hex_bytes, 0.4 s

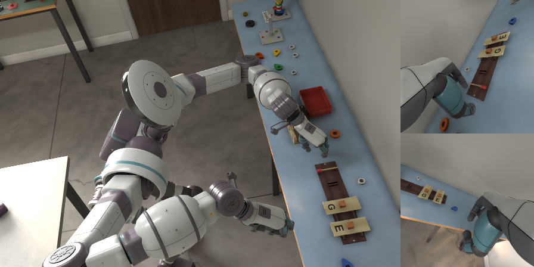R 27 1220 603, 0 100 0, 98 0 -18, 15, tips 24 33 133, 26 83 136, 8 54 93. L 250 1422 1041, 16 99 5, -80 10 59, 29, tips 21 -24 153, 22 -92 155, 9 -54 92. Base. Camera 1510, -12 76 64, 99 16 0

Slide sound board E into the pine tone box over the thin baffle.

800800800800800800DED800800800800800800800800800B0B4AA7F87787A4503C23800800800800800800800800800800800800
